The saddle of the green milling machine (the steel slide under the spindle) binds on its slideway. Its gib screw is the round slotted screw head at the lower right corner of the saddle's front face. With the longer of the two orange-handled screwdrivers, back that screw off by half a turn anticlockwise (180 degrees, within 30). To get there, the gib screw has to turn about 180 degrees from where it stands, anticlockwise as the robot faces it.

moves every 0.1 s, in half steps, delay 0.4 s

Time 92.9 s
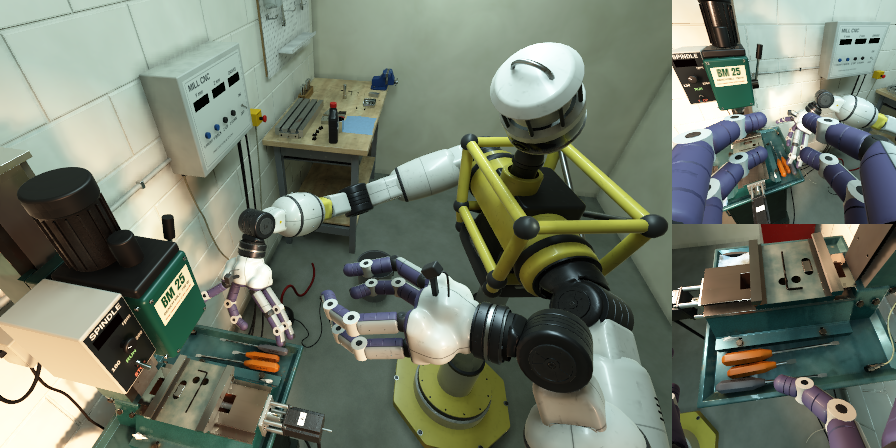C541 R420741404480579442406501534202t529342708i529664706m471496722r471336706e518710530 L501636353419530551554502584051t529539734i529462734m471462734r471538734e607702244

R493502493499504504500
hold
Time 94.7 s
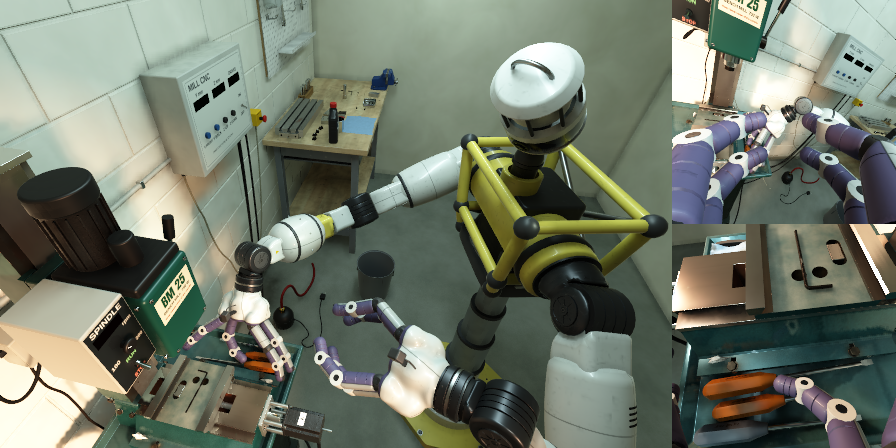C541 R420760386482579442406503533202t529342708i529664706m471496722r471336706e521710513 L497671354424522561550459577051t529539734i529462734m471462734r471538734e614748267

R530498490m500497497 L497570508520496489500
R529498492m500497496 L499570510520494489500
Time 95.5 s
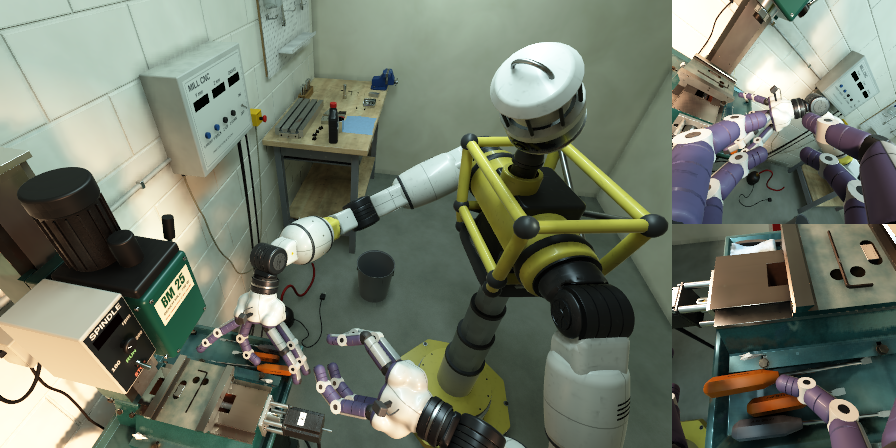C541 R433758383482579442405503532202t529342708i529664706m471497721r471336706e523718518 L495700357424514563537429561051t529539734i529462734m471462734r471538734e636775294

R527498494m500513508 L506566519520490487500
R523492495m500515508 L507562521520490489500
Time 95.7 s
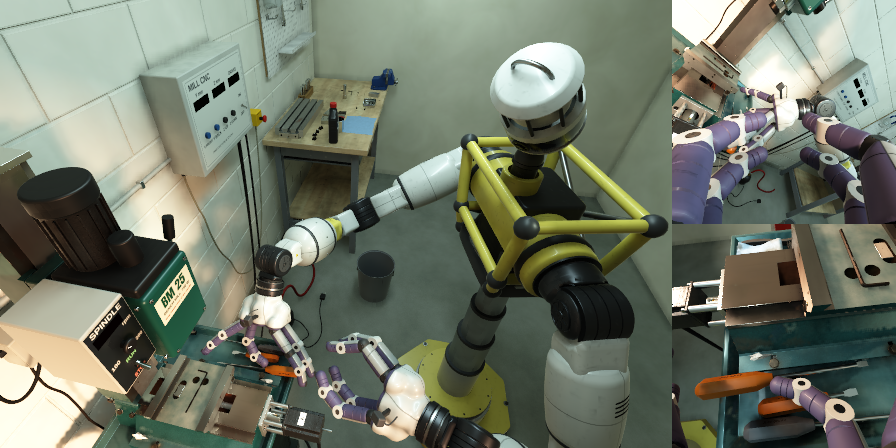C541 R437758381482579442405503532202t529342708i529664706m471490717r471336706e523720519 L496708358423512562532423555051t529539734i529462734m471462734r471538734e642780302

R515486494m500514506 L505560521520490489500e550518581
R503466496m500512504 L503562525518490486500e545516583
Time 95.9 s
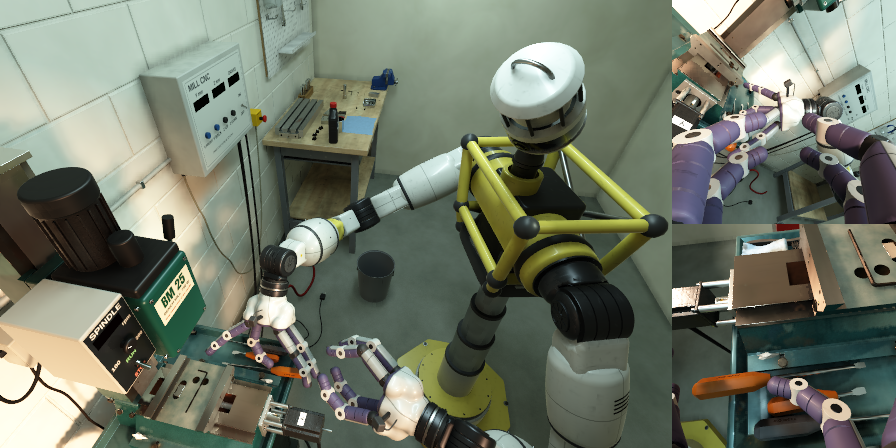C541 R440758380482579442406503533202t529342708i529664706m471487719r471336706e524721520 L496715360421511561527418550051t529539734i529462734m471462734r471538734e648784310

R490442497m500506500 L501560524518490486500e540512580
R481424493500498502500m500495497 L498556526518490486500
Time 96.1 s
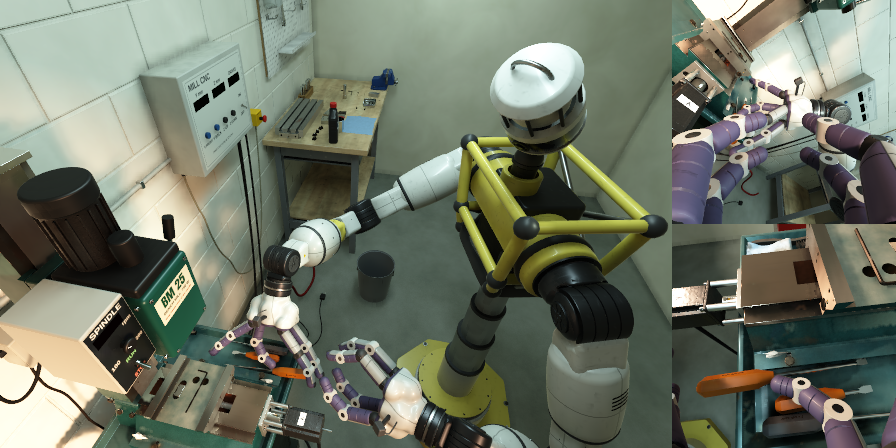C541 R443758380483579442405503532202t529342708i529664706m471494722r471336706e525723520 L497722362420510559521413544051t529539734i529462734m471462734r471538734e654787318

R474420484501498508500m500491496 L496556528518490486500
R466426471500500512500m500491497 L492556529518490486500
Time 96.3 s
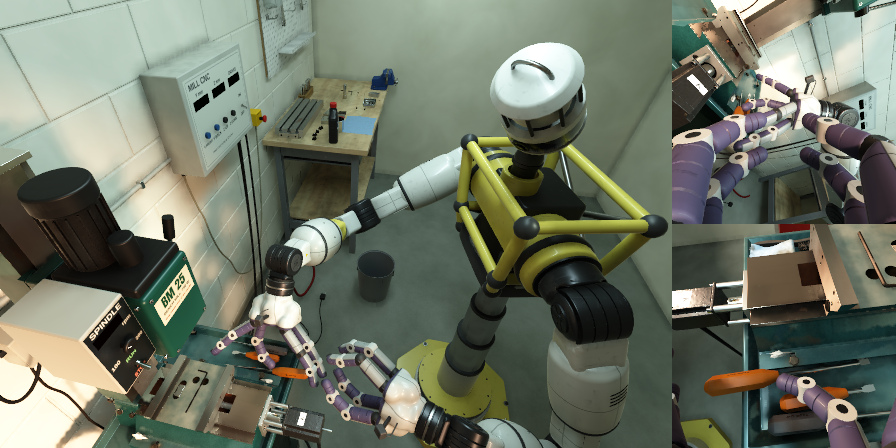C541 R444757380483579442405503533202t529342708i529664706m471500726r471336706e524723521 L497727364418509557518410540051t529539734i529462734m471462734r471538734e660789327

R465436461500502516500m500495498e493458463 L488552529518488488500
R469446461500502518500 L484552528518488486500
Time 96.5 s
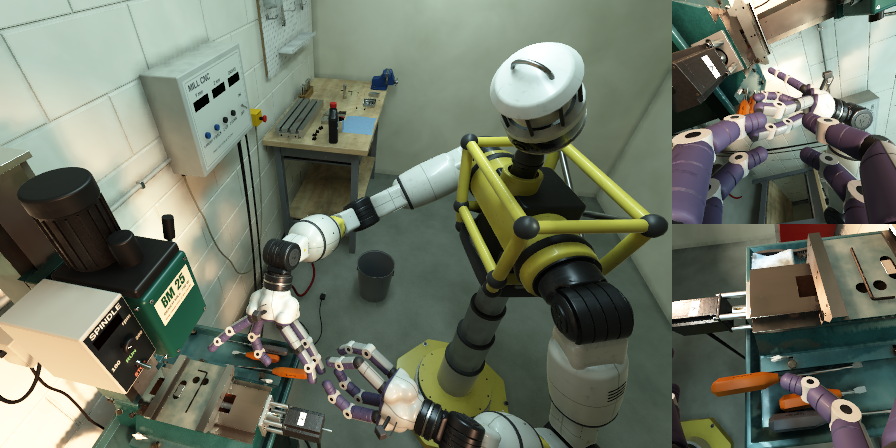C541 R443749379483579441405503532202t529342708i529664706m471506726r471336706e523720520 L497735367416509554511406532051t529539734i529462734m471462734r471538734e665791336

R474458470500502516500 L482552530518488486500
R484476484 L480548532518490486500
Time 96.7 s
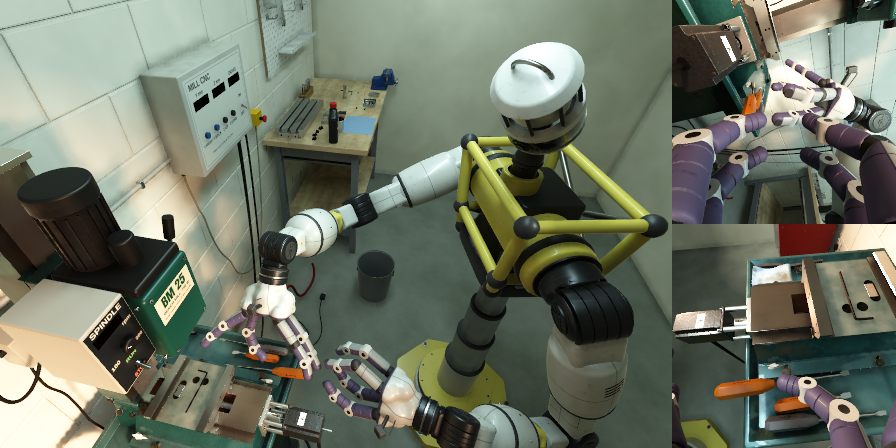C541 R439740377481579441405500531202t529342708i529664706m471500724r471336706e521714518 L496741370415509551505403525051t529539734i529462734m471462734r471538734e668791345

L478548531516490486500
L481534524512492489500e491498567
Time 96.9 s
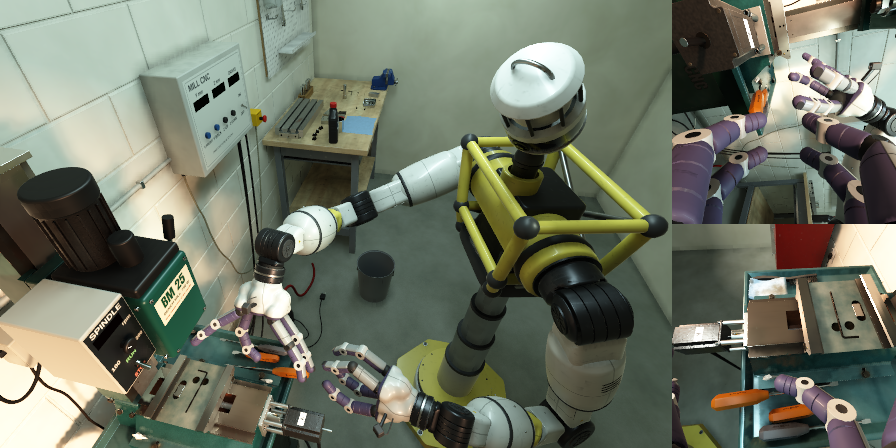C541 R435734373477577441405495531202t529342708i529664706m471497723r471336706e520709514 L495747373413509548500402518051t529539734i529462734m471462734r471538734e671792353

R500502500498500502500 L488522516507494493500e494498548
R500500500 L495510507e495500522
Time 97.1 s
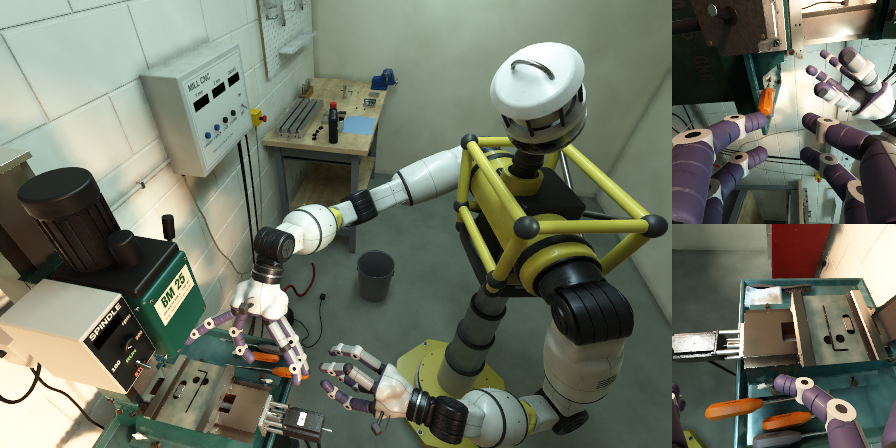C541 R433729370473577442406491531202t529342708i529664706m471497723r471336706e520705511 L492752376411510545495401511051t529539734i529462734m471462734r471538734e671792362

L500504500500500498500
hold
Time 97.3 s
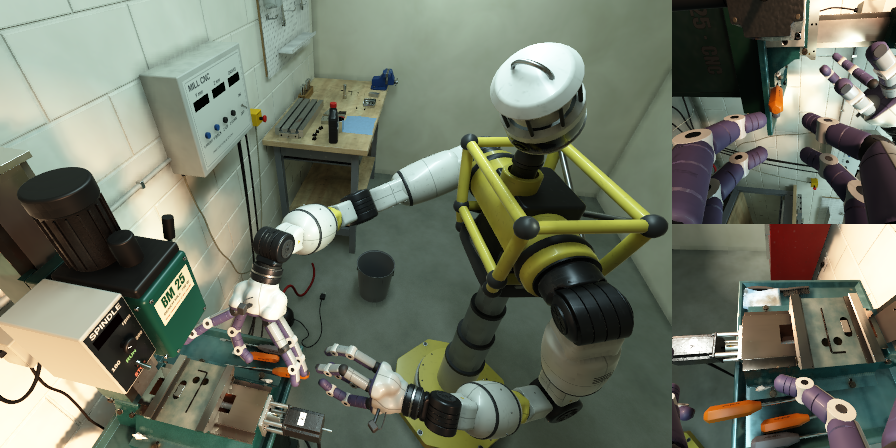C541 R432729370473577442406490532202t529342708i529664706m471497723r471336706e520704510 L490757380410511542490401505051t529539734i529462734m471462734r471538734e671792371

hold
L490500503t500496500i500504500m500504500r500496500
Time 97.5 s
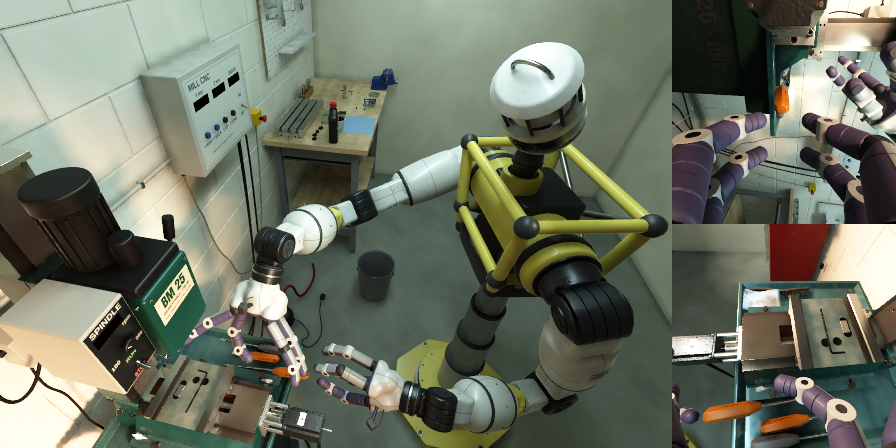C541 R432729370472576441406490532202t529342708i529664706m471497723r471336706e520704510 L489758381410511541489401503051t529539734i529462734m471462734r471538734e671792376

L479502505
L469506506500498500500t500496500i500504500m500504500r500496500
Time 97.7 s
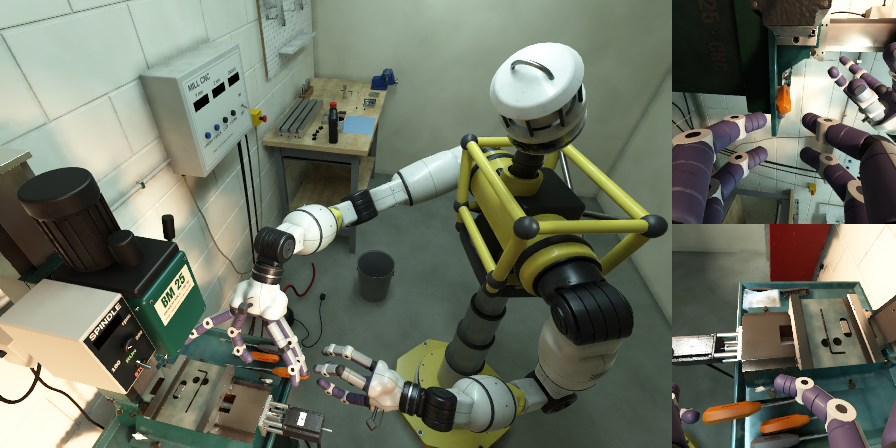C541 R432729370472576441406490532202t529342708i529664706m471497723r471336706e520705510 L489759381410512541488401502051t529539734i529462734m471462734r471538734e671792377

L465508505i500503499m500503499r500497499
L461506507t500490497i500514496m500514496r500485496
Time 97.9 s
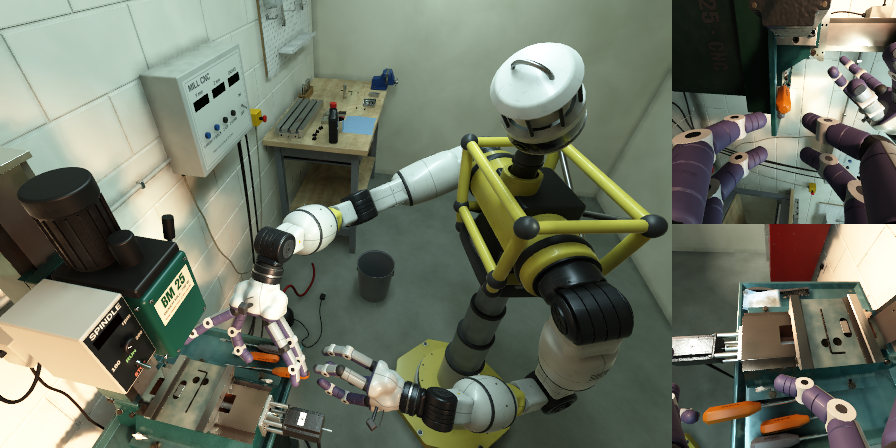C541 R432729370472576441406490532202t529342708i529664706m471497723r471336706e520705511 L489759381410512541488401502051t529538734i529462734m471462734r471538734e670792377

L461506507500498498500t500497499i500505499m500505499r500495499
L467506508t500491498i500513497m500513497r500487497
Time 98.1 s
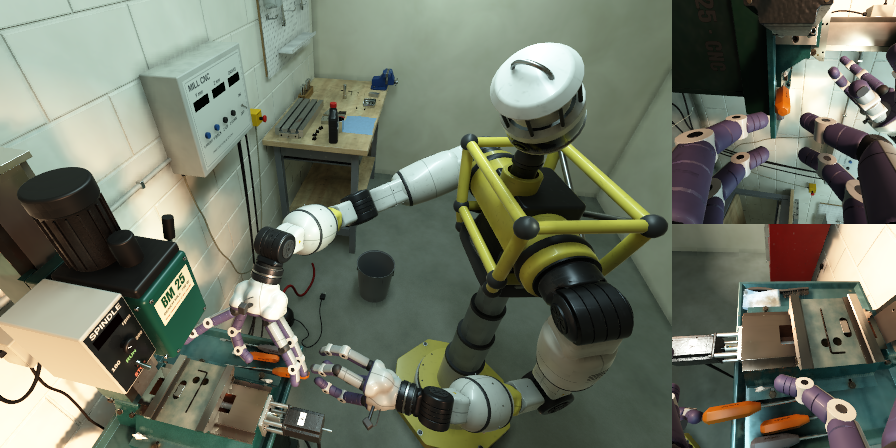C541 R432729370472576441406490532202t529342708i529664706m471497723r471336706e520705511 L486759382410512541488401502045t529535734i529465734m471465734r471535734e668792377

L475504505t500505502i500494503m500494503r500507503
L488502502
